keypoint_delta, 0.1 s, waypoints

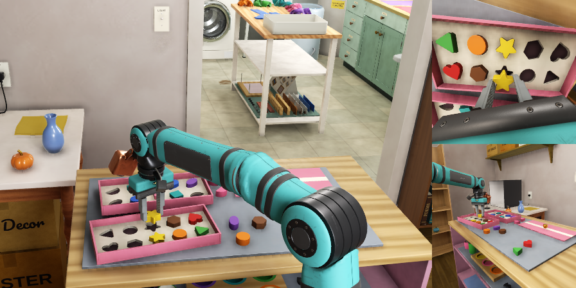R -139 787 1176, 0 100 0, -80 0 -60, 39. Base. Camera 852, 2 44 90, 100 -4 0

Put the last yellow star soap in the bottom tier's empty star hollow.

R498516499493500493508499506 B500500500
